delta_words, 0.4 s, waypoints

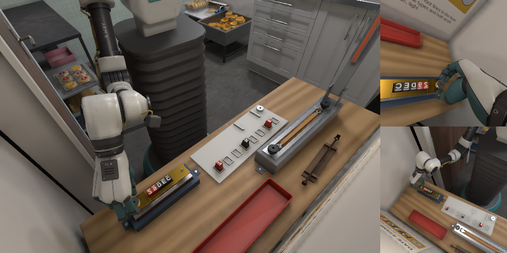R -174 470 207, 0 100 0, 13 0 -99, 30, tips 15 25 124, 24 69 126, 6 70 125, -10 41 60, -22 40 55. Base. Camera 551, -6 73 68, 100 8 0

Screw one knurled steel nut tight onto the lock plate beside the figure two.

R right 1 down 2 near 1 ccw 51 open 1t500500500i500500500m500500500r500499505l501500504
